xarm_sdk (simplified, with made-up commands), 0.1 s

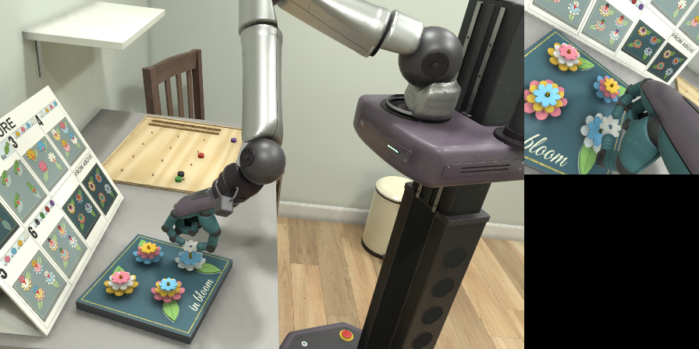R 513 39 881, 0 0 -100, 82 -57 0, 12, tips 18 27 107, 18 65 108, 6 44 69, -10 41 61, -22 40 55. Base. Camera 660 720 1429, -33 -82 -48, -94 31 11
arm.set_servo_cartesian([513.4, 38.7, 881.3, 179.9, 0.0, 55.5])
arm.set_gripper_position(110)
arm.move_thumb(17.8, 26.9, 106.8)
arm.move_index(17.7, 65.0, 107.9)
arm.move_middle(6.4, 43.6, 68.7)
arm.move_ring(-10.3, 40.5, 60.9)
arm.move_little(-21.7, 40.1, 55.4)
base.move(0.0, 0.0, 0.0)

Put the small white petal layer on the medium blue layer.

arm.set_servo_cartesian([513.8, 39.5, 877.6, 180.9, -3.0, 56.5])
arm.set_gripper_position(0)
arm.move_thumb(17.4, 28.9, 104.9)
arm.move_index(18.5, 60.1, 106.1)
arm.move_middle(6.4, 43.6, 69.3)
arm.move_ring(-10.0, 40.6, 61.3)
arm.move_little(-21.3, 40.2, 55.3)
base.move(-0.1, -0.1, 0.0)
